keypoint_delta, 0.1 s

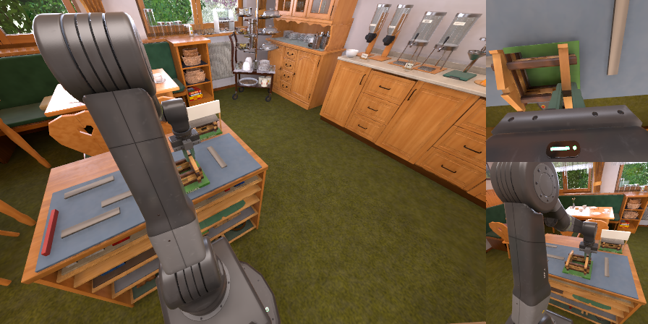R -233 509 552, 1 100 0, 85 -1 53, 15. Base. Camera 1402, 0 70 72, 100 0 0

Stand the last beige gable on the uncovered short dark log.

R499511500505499503495500497 B500500500
